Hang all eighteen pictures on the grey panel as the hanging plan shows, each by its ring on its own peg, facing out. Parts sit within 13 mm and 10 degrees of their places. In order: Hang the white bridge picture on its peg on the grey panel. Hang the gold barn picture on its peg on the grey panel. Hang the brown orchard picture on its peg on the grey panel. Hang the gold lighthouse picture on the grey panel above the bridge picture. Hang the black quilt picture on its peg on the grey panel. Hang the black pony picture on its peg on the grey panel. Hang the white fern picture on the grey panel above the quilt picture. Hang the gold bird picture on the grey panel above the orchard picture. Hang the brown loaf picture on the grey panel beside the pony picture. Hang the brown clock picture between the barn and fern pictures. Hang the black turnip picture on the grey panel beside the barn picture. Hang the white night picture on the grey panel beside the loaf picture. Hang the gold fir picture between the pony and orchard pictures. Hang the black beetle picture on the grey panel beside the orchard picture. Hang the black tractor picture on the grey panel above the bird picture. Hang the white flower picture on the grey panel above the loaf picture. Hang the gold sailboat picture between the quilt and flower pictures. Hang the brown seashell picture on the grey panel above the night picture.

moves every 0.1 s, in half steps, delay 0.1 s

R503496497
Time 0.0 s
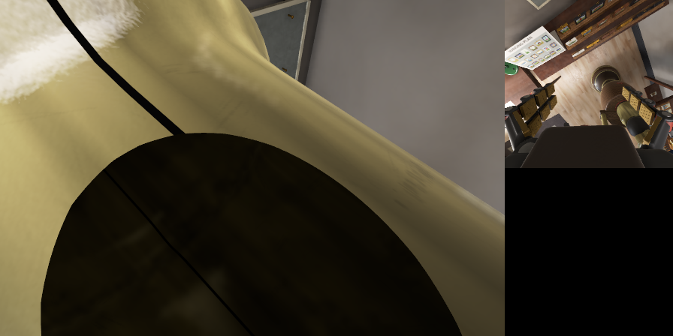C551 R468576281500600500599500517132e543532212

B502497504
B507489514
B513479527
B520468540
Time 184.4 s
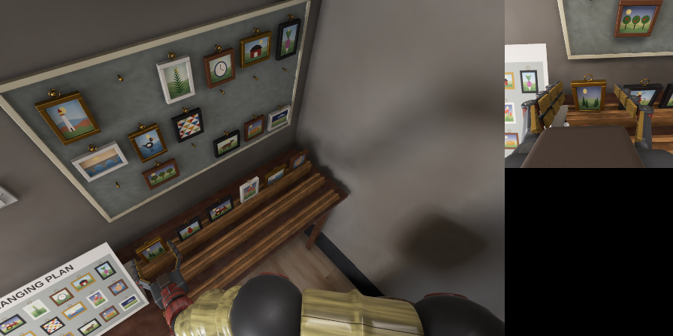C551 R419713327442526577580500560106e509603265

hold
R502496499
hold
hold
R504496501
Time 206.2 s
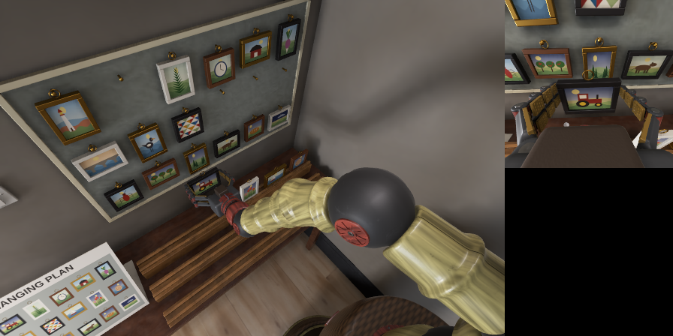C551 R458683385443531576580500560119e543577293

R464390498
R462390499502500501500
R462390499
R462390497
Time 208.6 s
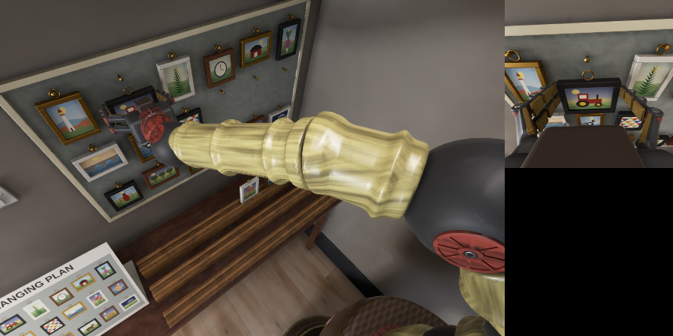C551 R426600383442526577580500560119e550547277

R494478514
R492486517
R491494517
R492500515
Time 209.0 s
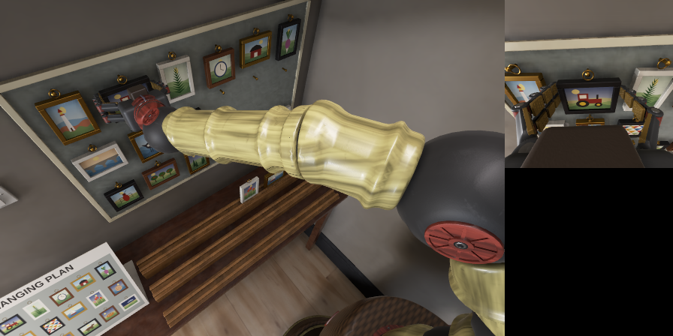C551 R423596386442526577580500560119e548547279

R497500509
R501502504
R504502501
hold
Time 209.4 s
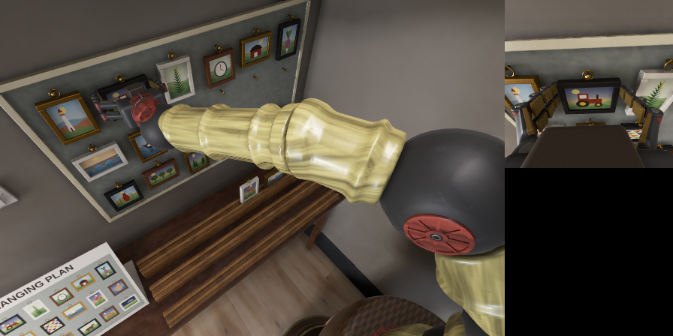C551 R421597389442526577580500560119e546548280

hold
hold
R504498499500500500512
hold
hold
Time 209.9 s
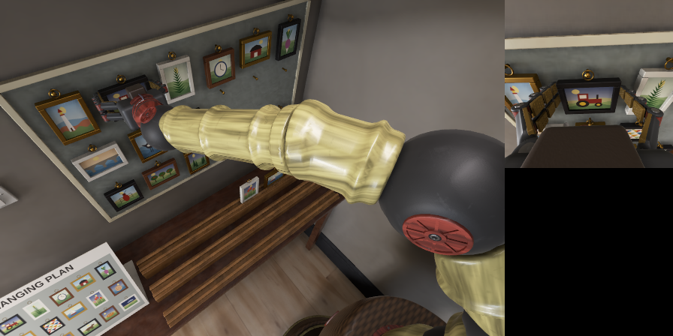C551 R421597389442526577580500560119e546548281

hold
hold
hold
hold
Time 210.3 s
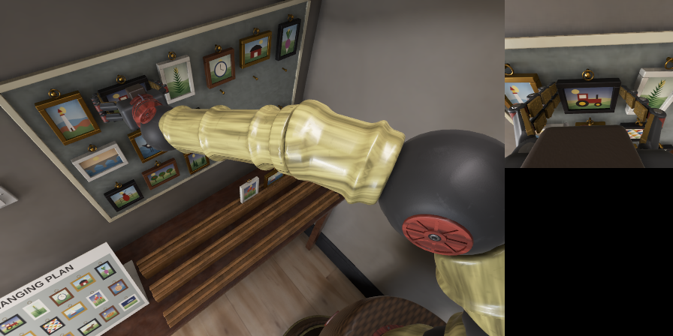C551 R421597389442526577580500560125e546548280

hold
R509496495
R514496485
R528496469
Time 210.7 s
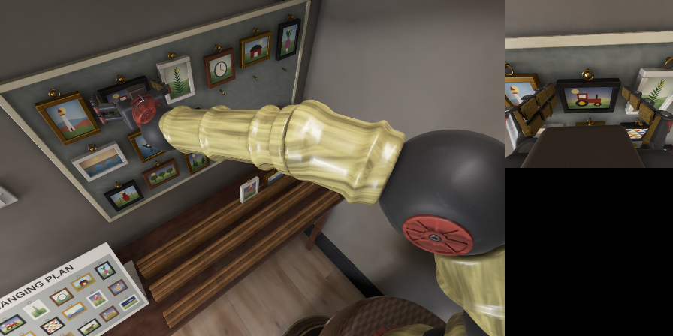C551 R422597389442526577580500560131e546548280

R545500449
R564516441
R576538446
R580560461500502500475
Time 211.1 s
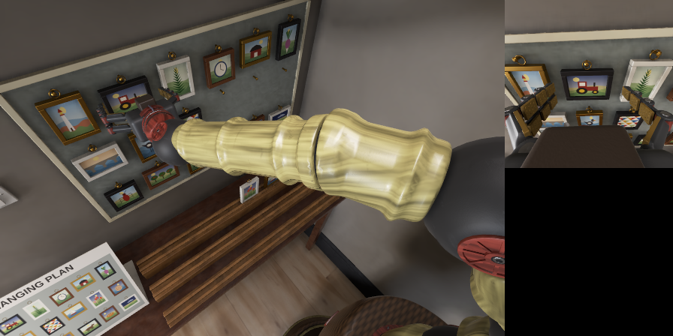C551 R430599379441525577580500561131e555545274

R579574479
R576584490
R572588495
R571588502
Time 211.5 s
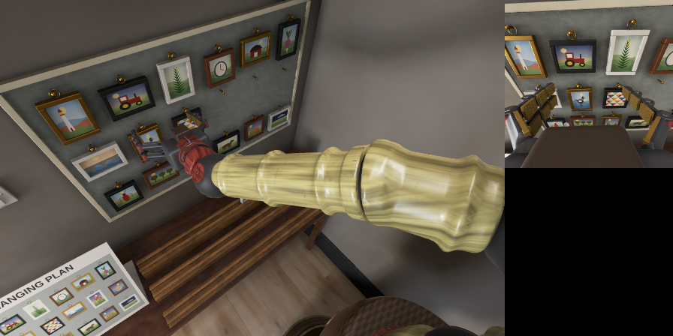C551 R446614373442525577580500560131e563546269

R570588504
R569590509
R565590510
R565590514
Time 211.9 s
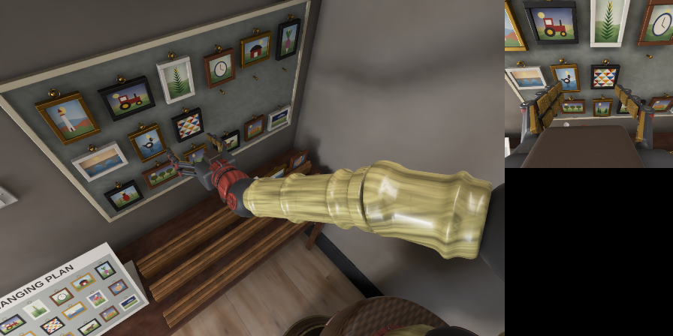C551 R459631374442525577580500560107e566551271

R563590517
R563592517
R561590517
R562590519500500500500
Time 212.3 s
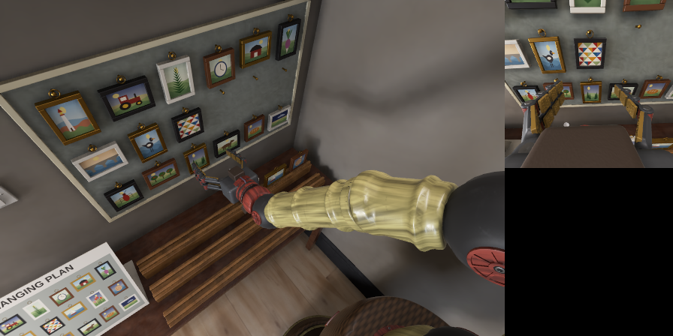C551 R473654378442525577580500560106e564558277

R561592522
R561592522
R559592522
R559590522
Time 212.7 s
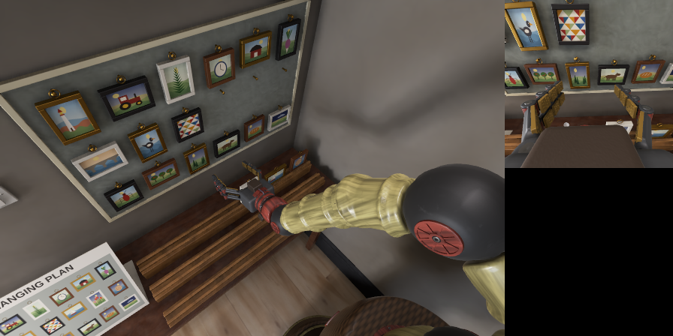C551 R485674383442526577580500560106e562568287

R557590523
R557592523
R557592525
R552584522
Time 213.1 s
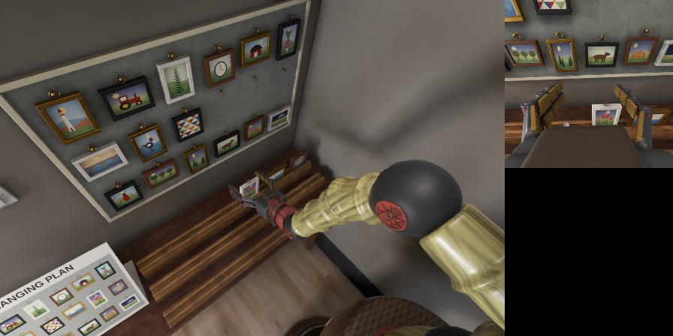C551 R497694388442525577580500560106e560581300

R545570518
R533550513
R523532508
R514514504
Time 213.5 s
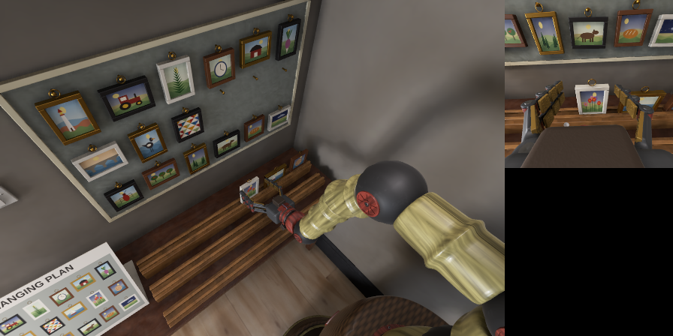C551 R505709392442525577580500560106e562593310

R506504500
Re509508481
hold
hold
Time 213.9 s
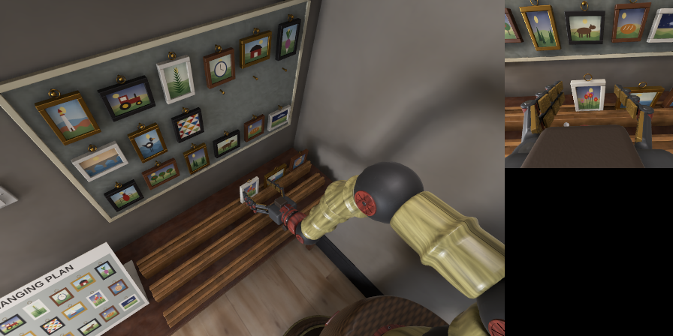C551 R508712393442525577580500560106e563596310

Re504504493
hold
hold
hold
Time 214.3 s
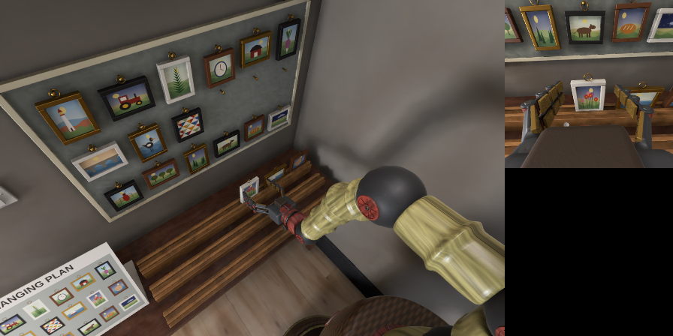C551 R508712393442526577580500560106e563596309

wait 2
R500496500
hold
R499498498
hold
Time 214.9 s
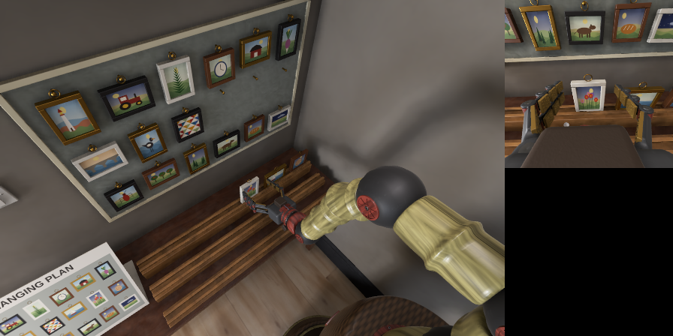C551 R507712393442526577580500560106e563596309

hold
R495506506
R489516514
R482528522
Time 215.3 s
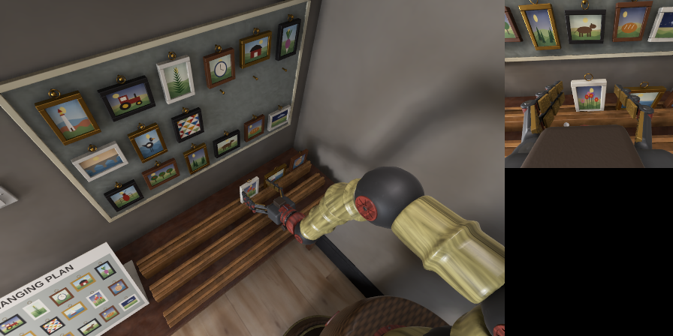C551 R506714394442526577580500560106e563597310

R479530529
R481524527
R487514519498500501472
R493502511
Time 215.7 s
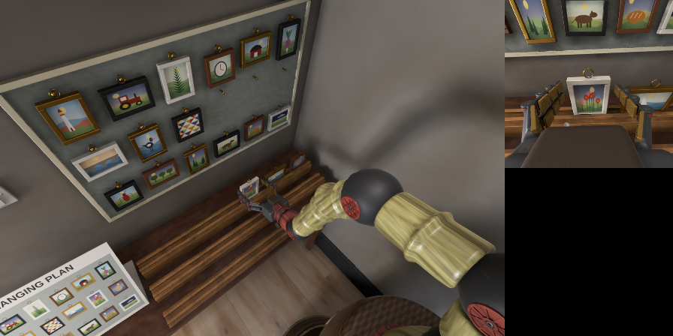C551 R502720400442525577580500560106e559604314

hold
R501494502
hold
R500498500
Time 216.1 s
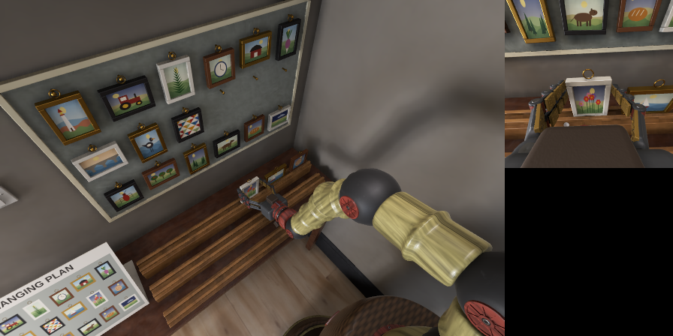C551 R501720401442526577580500560090e559605315

hold
hold
hold
R501486498
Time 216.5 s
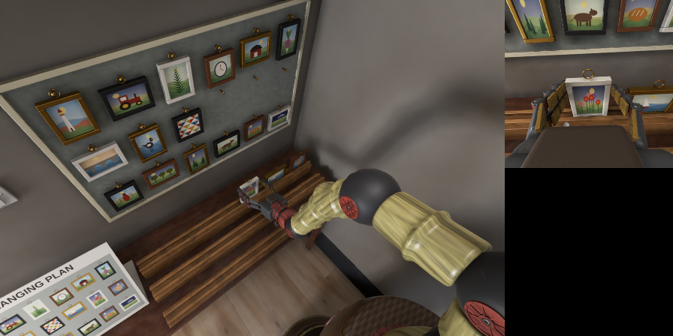C551 R501720401442526577580500560089e559605315

R502472499
R501444502
R503422503
R506402515
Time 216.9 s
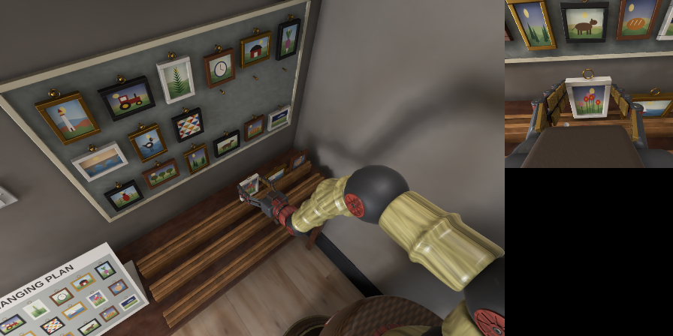C551 R501713401442526577580500560089e560600313

R509396529
R511394543
R512398548
R514400554
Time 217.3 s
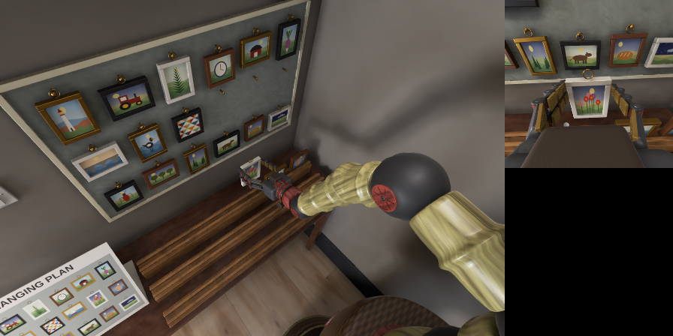C551 R502694406442526577580500560089e565585307

R515404558
R516404560
R516406560
R517406564
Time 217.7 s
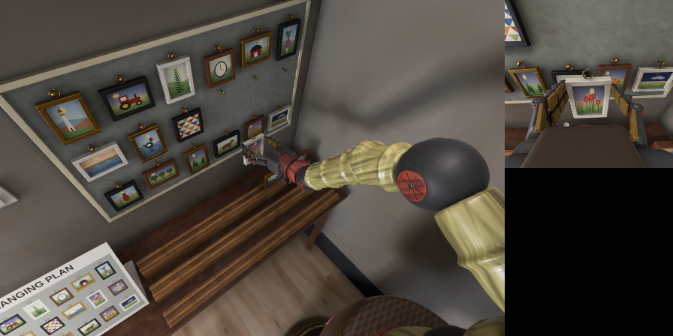C551 R506672420442526577580500560089e570575305

R519408563
R519412565
R517414564
R517426556
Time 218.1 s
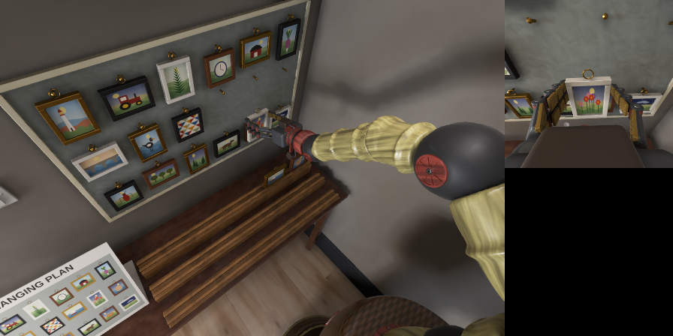C551 R509654435442526577580500560089e574568305

R513440544
R509456529
R505472515
R502484506
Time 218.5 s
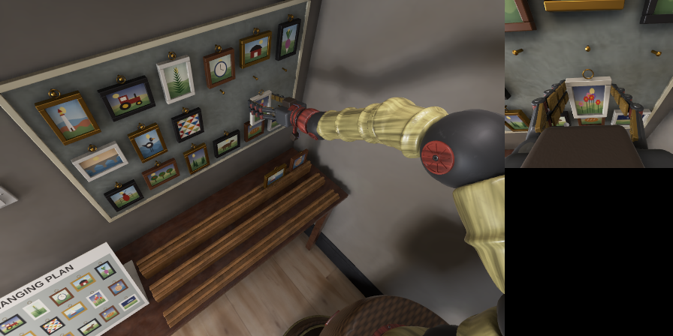C551 R512643444442526577580500560089e576565308

hold
hold
R501496496
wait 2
R499496496
